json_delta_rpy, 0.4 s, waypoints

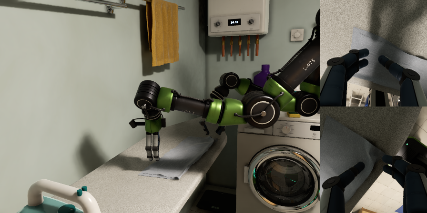R 540 -6 928, 2 0 -100, -81 -59 -1, 34, tips 0 -26 146, 12 25 147, -12 25 147. L 654 348 936, -1 2 -100, 26 -97 -2, 18, tips 0 18 146, 12 -17 147, -12 -18 147. Camera 218 1182 1318, 43 -88 -22, -90 -43 -4

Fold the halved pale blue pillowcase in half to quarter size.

{"right": {"position": {"x": 0.4, "y": -0.1, "z": -0.9}, "rotation": {"roll": -0.2, "pitch": 0.7, "yaw": 0.0}, "grip": 0.28, "thumb": {"thumb_x": 0.0, "thumb_y": -0.1, "thumb_z": 0.0}, "index": {"index_x": 0.0, "index_y": 0.1, "index_z": -0.1}, "middle": {"middle_x": 0.0, "middle_y": 0.1, "middle_z": 0.0}}, "left": {"position": {"x": -0.3, "y": 28.5, "z": -18.0}, "rotation": {"roll": 0.7, "pitch": 0.2, "yaw": -0.1}, "thumb": {"thumb_x": 0.0, "thumb_y": 0.7, "thumb_z": 0.1}, "index": {"index_x": 0.0, "index_y": 0.5, "index_z": 0.2}, "middle": {"middle_x": 0.0, "middle_y": 0.3, "middle_z": -0.1}}}
